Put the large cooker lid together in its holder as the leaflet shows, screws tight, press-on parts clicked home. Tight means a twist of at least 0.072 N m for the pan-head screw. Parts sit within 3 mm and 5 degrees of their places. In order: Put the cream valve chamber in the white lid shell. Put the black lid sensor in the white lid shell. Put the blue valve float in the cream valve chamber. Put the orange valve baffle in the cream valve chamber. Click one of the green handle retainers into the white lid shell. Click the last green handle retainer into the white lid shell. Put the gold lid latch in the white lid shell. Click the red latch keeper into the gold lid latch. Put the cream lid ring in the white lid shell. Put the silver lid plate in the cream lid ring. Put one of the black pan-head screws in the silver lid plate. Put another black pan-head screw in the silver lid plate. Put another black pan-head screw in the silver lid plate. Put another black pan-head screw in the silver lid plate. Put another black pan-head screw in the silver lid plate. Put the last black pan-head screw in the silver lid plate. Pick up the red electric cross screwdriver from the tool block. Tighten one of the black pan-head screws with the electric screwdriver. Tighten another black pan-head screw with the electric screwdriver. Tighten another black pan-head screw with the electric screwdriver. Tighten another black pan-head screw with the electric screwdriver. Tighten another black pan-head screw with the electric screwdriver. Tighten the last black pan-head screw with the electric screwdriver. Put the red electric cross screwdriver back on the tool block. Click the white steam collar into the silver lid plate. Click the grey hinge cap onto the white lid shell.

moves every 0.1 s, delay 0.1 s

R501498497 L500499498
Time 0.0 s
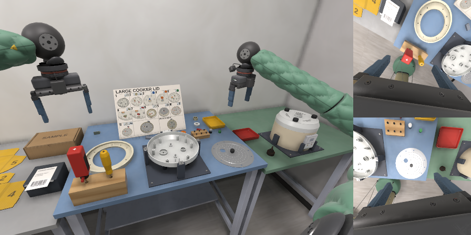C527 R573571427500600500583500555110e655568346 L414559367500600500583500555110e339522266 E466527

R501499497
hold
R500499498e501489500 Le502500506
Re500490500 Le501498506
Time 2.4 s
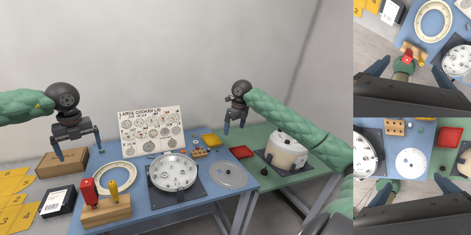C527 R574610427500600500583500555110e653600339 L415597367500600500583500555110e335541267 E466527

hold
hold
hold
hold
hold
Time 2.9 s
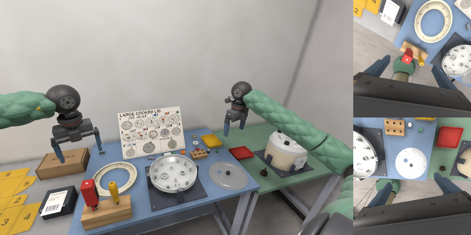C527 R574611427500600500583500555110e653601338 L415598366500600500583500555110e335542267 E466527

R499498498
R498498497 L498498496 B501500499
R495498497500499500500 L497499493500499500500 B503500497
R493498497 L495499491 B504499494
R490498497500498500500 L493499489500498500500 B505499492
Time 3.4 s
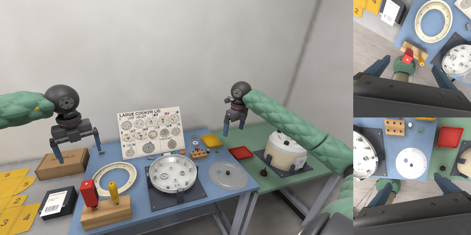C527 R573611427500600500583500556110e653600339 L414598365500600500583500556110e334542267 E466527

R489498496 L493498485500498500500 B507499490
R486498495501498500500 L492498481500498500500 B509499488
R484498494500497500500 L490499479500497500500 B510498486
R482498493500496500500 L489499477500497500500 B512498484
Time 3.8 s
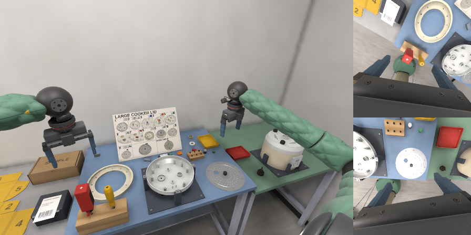C527 R568611426500600500582500558110e652598341 L411598360500600500581500558110e331542261 E466527

R481497493500496500500 L489498475500496500500 B513498483
R479499492500496500500 L488498473500496500500e489500479 B514498481
R478498492500496501500 L487498471500496500500e490500479 B514498480
R477498491500496501500 L487498469500496500500e489501476 B515498479
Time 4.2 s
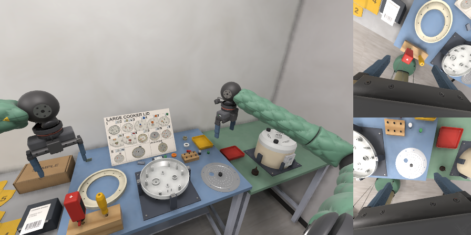C527 R560611424501600500578500562110e651594345 L407598350500600500578500562110e327542252 E466527

R476498490500496500500 L487499467500496500500e490503476 B516497479
R475498489500496500500 L487499466500496500500e489504473 B517497477
R475499490500495500500 L488499467500495500500e490503473 B517497477
R475499489500495500500 L489499466500495500500e491502472 B517498477
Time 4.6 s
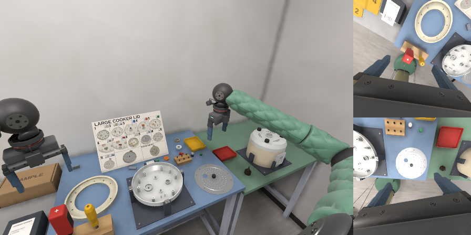C527 R550611421500600500575500567110e647594350 L401599338500600500574500567110e321543239 E466527

R476498489500496500500 L489498466500495500500 B517498477
R476498488500496501500 L490498466500496499500 B516497477
R477497488500495500500 L491498466499496499500 B516497478
R478498487500495500500 L492498466499496500500 B516498479
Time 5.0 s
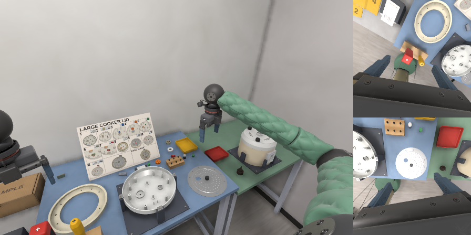C527 R540611416500600500570500571110e641600354 L397598324500600501569500572110e318543225 E466527

R479499488500496500500 L492499469500496500500 B515498480
R479499488500496500500 L492499469500496500500 B515497480
R481498489500496500500 L494499471500496500500e497500476 B514498481
R483499490500497500500e483509510 L495499474500496500500 B512498483
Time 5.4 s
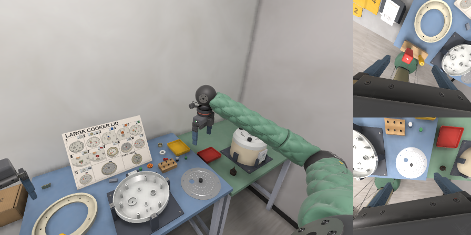C527 R530611412500600500565500576110e634605359 L394598311500600500565500576110e315544212 E466527

R484498490500497500500e485505510 L495498475500497500500 B511498484
R487497491e487504509 L496498478500498500500 B510499486
R489498492500498500500e488505508 L497499481500498500500 B509499488
R489499493500498500500e489505507 L497500484500498500500 B507499490
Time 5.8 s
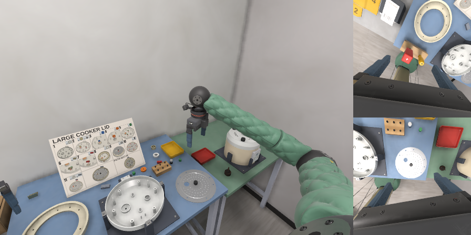C527 R524611409500600500562500579110e630606362 L392598301500600500562500579110e314544201 E466527

R491499494500498500500 L498499488499498500500 B506499492
R495498495 L499499491 B504499495
R497498496 L499499493 B503500497
hold
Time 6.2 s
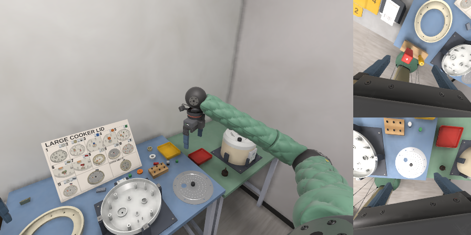C527 R520611407500600500560500580110e628607363 L391599296500600500559500580110e314545196 E466527

hold
hold
hold
hold
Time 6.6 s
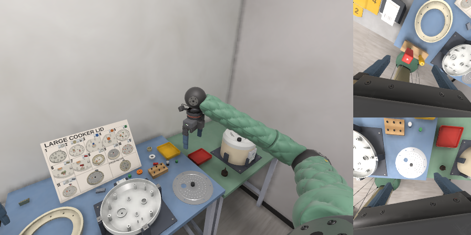C527 R520611407500600500560500580110e627607364 L391599296500600500559500580110e314545196 E466527

E503503
E521518
E550543
E576567
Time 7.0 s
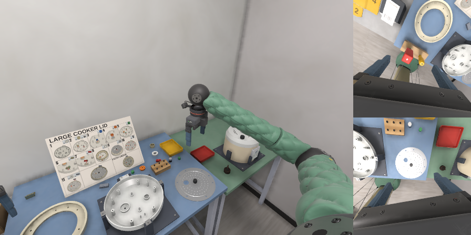C529 R527611406500600500563500578110e632606359 L394598300500600499563501578110e313544204 E469529

E587576
E574565
hold
hold
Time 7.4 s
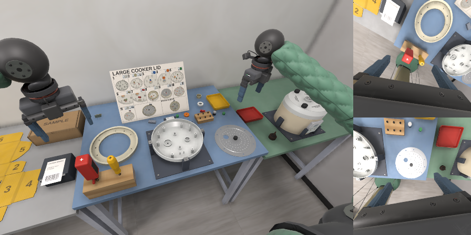C546 R583605390500600500585500553110e668600312 L423592334500600500585501553110e315538269 E488545

hold
hold
hold
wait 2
R493506513e493498514 L494508513
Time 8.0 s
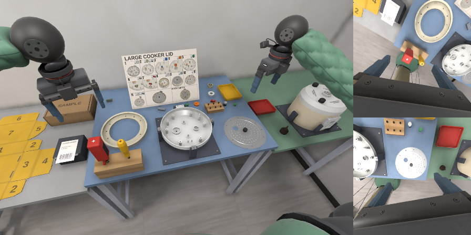C548 R591604387500600500587500549110e671599304 L428591338500600500587501550110e317537278 E490548

R488514529500500500460e488495525 L489518530500501500460
R483521543500500500460e479500534 L485526544500503500460
R481524550500500500460e476501537 L483529550500503500460
R479526552501500500469e477492538 L482530552501503500460
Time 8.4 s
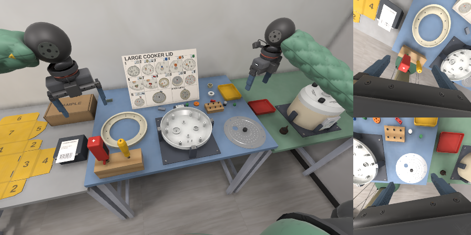C548 R586609399500600499587500549085e667598313 L424598350500600499588501548109e318541282 E490548

R479526553e476489539 L482531552501504500467
R480525552e468500539 L482530552501505500500
R480526553e459513540 L482531553501505500500
R479527554e454518539 L481531555501505500500
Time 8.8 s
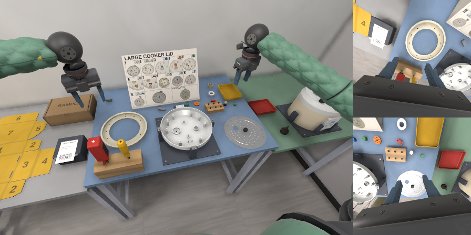C548 R578621420500600499587500549054e658595326 L417611371500600499590501543070e322546288 E490548

R479528555e452515539 L481532555501505500500
R478529555 L481532556501505500500
R479529554 L482532555501505500500
R479528553 L483531554502505500500
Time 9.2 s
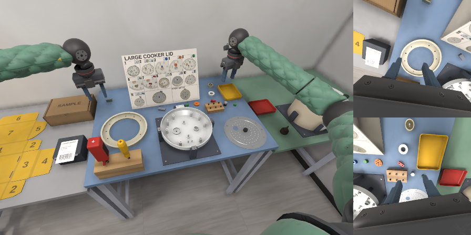C548 R570634443500600499587500549054e641600340 L410625395500600499593501536054e329552298 E490548

R480530551 L483531554502504500500e529518536
R481532549 L482532553501504500500e532517537
R482536545 L483533553501504500500
R487536533 L484536550501504500500
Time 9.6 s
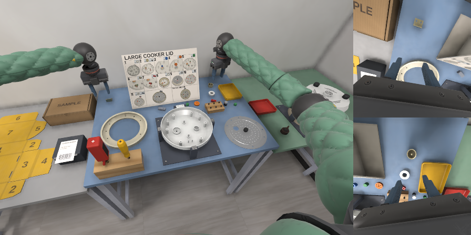C548 R562647465500600499587500549054e621602353 L402639418500600499595500530054e339557310 E490548

R492535519 L486540546501503500500
R497524507 L489538534502502500500
R499512501 L494534520502502501500
L497522507
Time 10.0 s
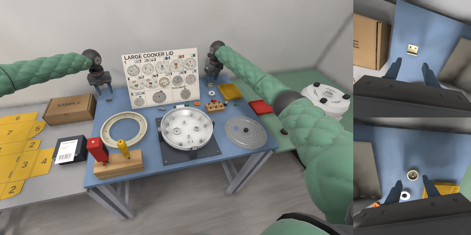C548 R558661475500600499587500549054e608605357 L396656436501600499597499526054e351567321 E490548

R500499498 L500511501501500500500
L500503499
L500501499
hold
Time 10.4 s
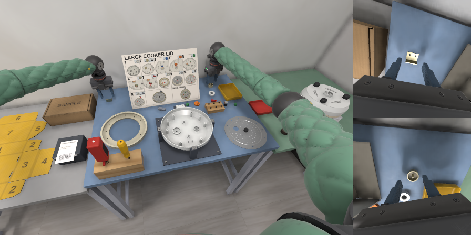C548 R558662475500600500587500549054e608605357 L395663439500600500597500525054e354571323 E490548

hold
hold
hold
hold
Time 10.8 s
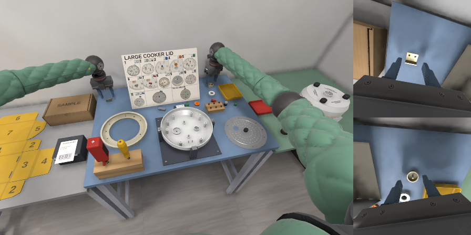C548 R558663475500600500587500549054e608605357 L395664439500600500597500525054e354571323 E490548

hold
R500497498 L500498498
R500496497 L500497498
hold
L500497498
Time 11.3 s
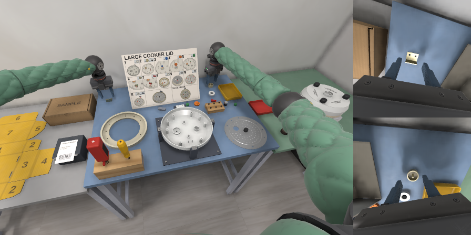C548 R558662475500600500587500549054e608605357 L395663439500600500597500525054e354571323 E490548

hold
hold
R500506501
R500513503
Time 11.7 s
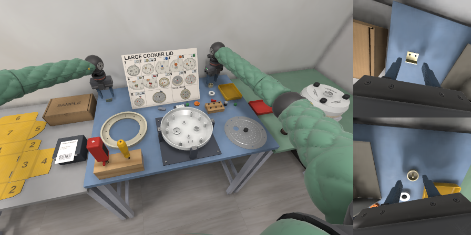C548 R558662475500600500587500549054e608605357 L395663439500600500597500525054e353571323 E490548

R500515502
R500511501e481499506
R501506499e484497507
R500502499
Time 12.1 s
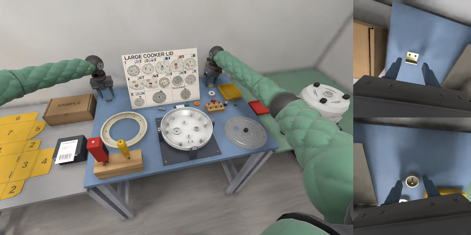C548 R558669476500600500587500549054e606607357 L396664438500600500597500525054e353571322 E490548

hold
hold
R500498499500500500460
R500498499500500500460
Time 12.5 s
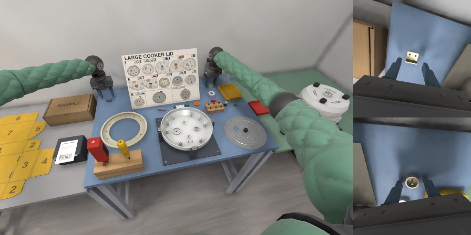C548 R558669476500600500587500549054e606607357 L395663439500600500597500525054e353571323 E490548

R500498498500500500460
R500498498500500500467
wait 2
R500492499
R500484497
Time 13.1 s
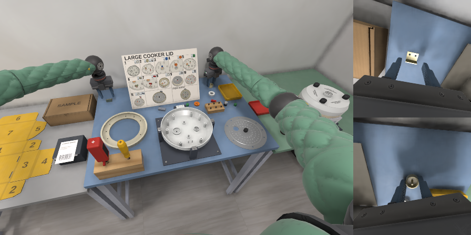C548 R558669476500600500587500549032e606607357 L395664439500600500597500525054e353571323 E490548

R502469489
R504457479
R502455465
R496463453
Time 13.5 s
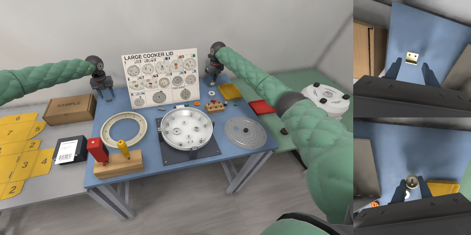C548 R559658472501600500587499549032e613605355 L396664438500600500597500525054e353571322 E490548

R488471446e525504484
R482475443e521505485
R476482443e514508487
R472485444e508509489
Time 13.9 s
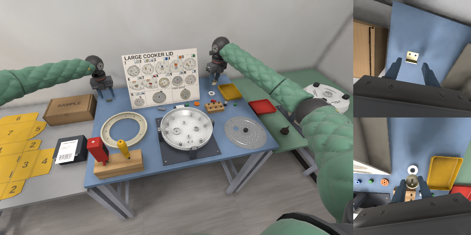C548 R555645452501600501587499549032e627606347 L395663439500600500597500525054e353571323 E490548

R469488444
R467490446
R464492445e498507498
R464493447e500497502
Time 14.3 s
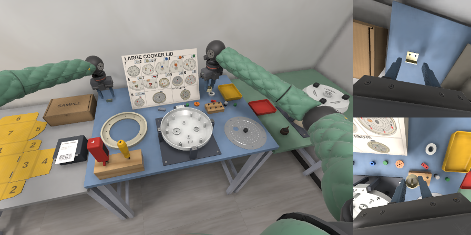C548 R543641429501600501587499549032e633609341 L395664439500600500597500525054e353571323 E490548

R463495447e497498504
R462496447e495493508
R461498449e490497509
R461499450e485502509
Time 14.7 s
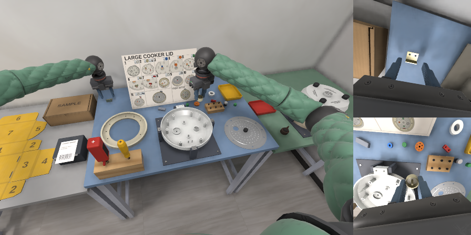C548 R528639407501600501587499549032e634607342 L395663439500600500597500525054e354571323 E490548

R460503449e484499512
R460505449e481502512
R462509451e477512509
R465516452
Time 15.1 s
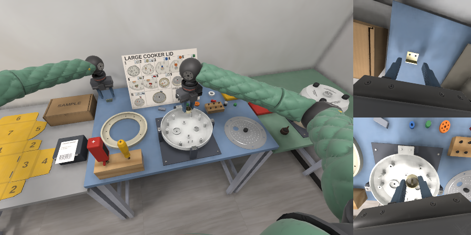C548 R512640387500600501587499549032e630607345 L395664439500600500597500525054e354571323 E490548

R475523464
R486526478
R494521489
R499512496
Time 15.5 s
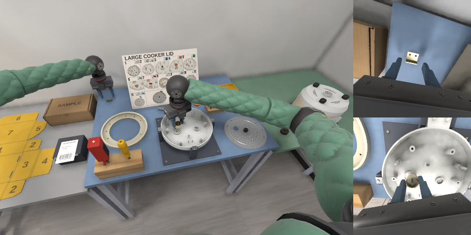C548 R502649372501600500587500549032e623615345 L396664439500600500597500525054e354571323 E490548

R501505499
hold
hold
hold
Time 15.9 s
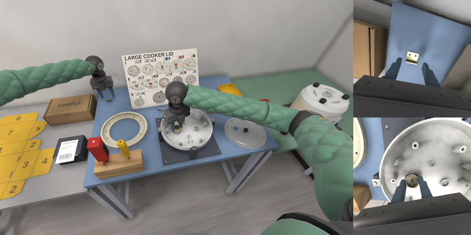C548 R501653371500600500587500549032e623616344 L395664439500600500597500525054e354571323 E490548

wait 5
R501499499
hold
hold
hold
hold
R500499499
R500501499
R500503499
R501504499
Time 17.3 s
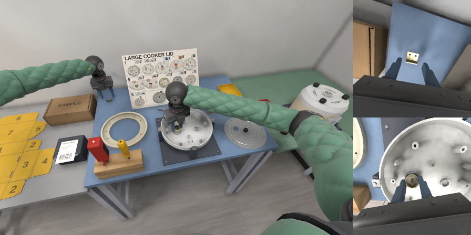C548 R501654371500600500587500549032e623616344 L395664439500600500597500525054e354571323 E490548

R501503499
R501503499
R500504499
R500504500
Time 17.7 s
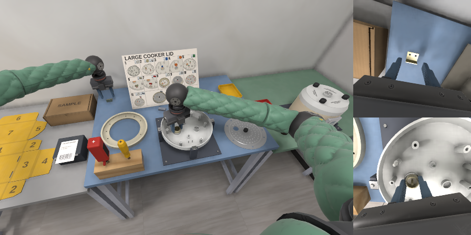C548 R501656371500600500587500549032e623617343 L395664439500600500597500525054e354571323 E490548

R501503500
R501503499
R501499499
hold
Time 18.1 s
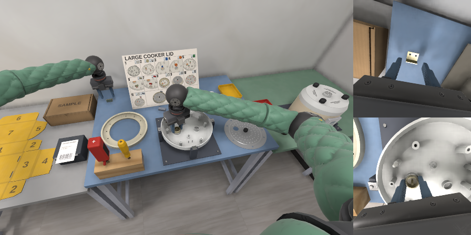C548 R501657371500600500587500549032e623618343 L395664439500600500597500525054e354571324 E490548

hold
hold
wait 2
R501499499500500500510
R501499499500500500509
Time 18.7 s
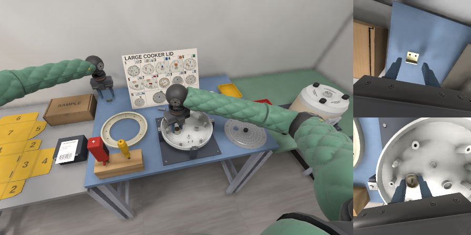C548 R501657371500600500587500549032e623618343 L395664439500600500597500525054e354571324 E490548

hold
hold
R500496499
R500485499
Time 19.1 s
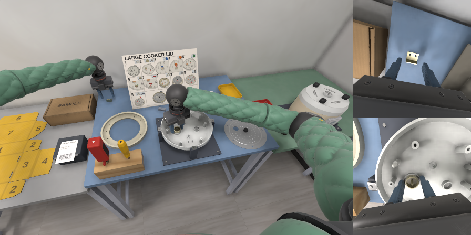C548 R501657371500600500587500549041e623618343 L395664439500600500597500525054e354571323 E490548

R502474501501501500500
R510467508501503500500
R521467515500506500500
R533474525500511500500
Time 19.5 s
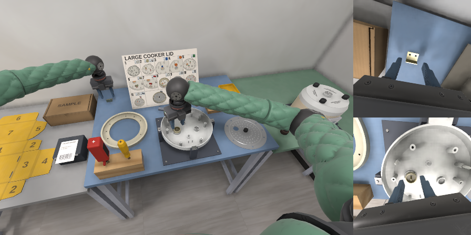C548 R503648372500600501588499548041e624614345 L396664439500600500597500525054e354571323 E490548

R543483532500516500500
R548492536500520500500
R547499536500521500500
R548502537500523500500e522491487
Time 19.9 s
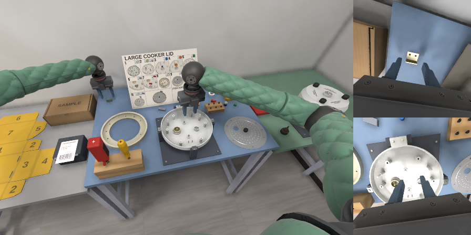C548 R519640385500600500596500528041e635608341 L395664439500600500597500525054e354571323 E490548

R548504537500525500500e519492488
R547505536500526500500e515495490
R546507536501526500500e512497491
R546507536501526500500
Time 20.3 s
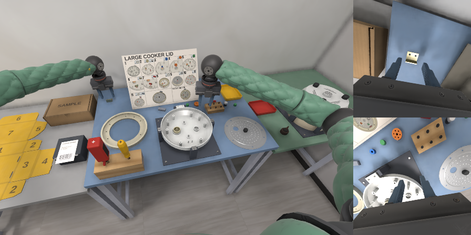C548 R539642401500600499600500492041e645604334 L395664439500600500597500525054e354571323 E490548

R547508536501526499500
R546511536500524499500
R544514535500521500500
R541519532501518500500
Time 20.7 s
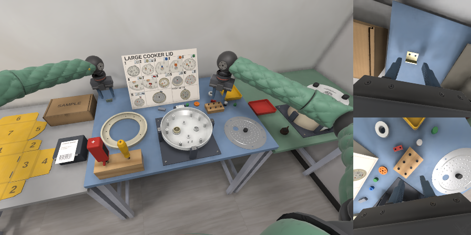C548 R558647417500600499590500456041e650603330 L395664439500600500597500525054e353571323 E490548

R538523529501516499500
R525526519501511499500
R514526511501506500500e491508505
R505519504501502500500
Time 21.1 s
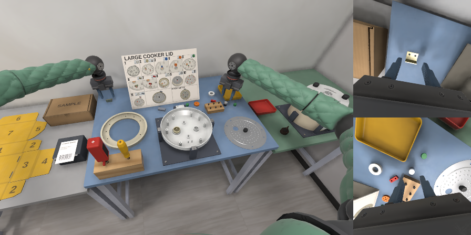C548 R574657429500600499577500437041e650605328 L395664439500600500597500525054e353571323 E490548

R501509500
hold
hold
R499498499
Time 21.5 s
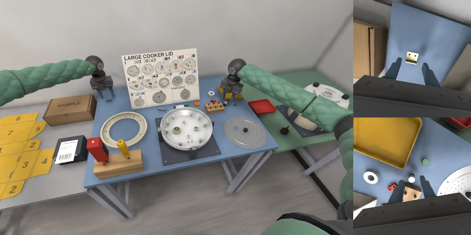C548 R575663431500600500576500435041e651606327 L395663439500600500597500525054e353571323 E490548

hold
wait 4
R499497499
R498497499
hold
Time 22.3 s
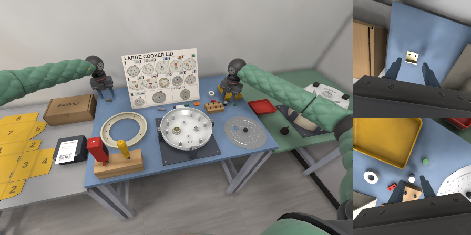C548 R575663431500600500576500435041e650606328 L395664439500600500597500525054e353571323 E490548

hold
R499499499
R499505498
R499511498
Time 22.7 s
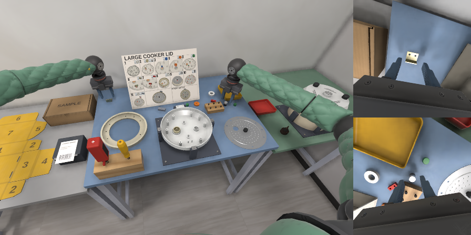C548 R575663431500600500576500435041e650606328 L395664439500600500597500525054e353571323 E490548

R499511498
R499508499
R499506499
R499503499
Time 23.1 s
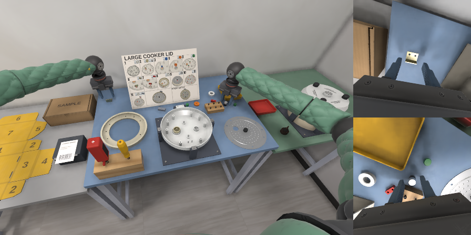C548 R575668431500600500576500435041e650608327 L395664439500600500597500525054e353571323 E490548

hold
hold
R499498499500501500460
hold
R499499498500500500500
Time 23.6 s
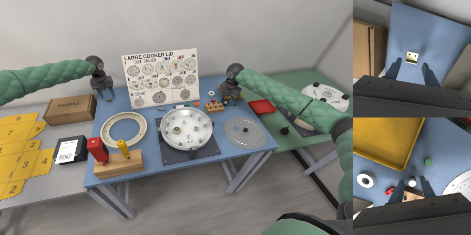C548 R575669431500600500576500435033e649608327 L395663439500600500597500525054e353571323 E490548

hold
hold
hold
R499490499
R498479497
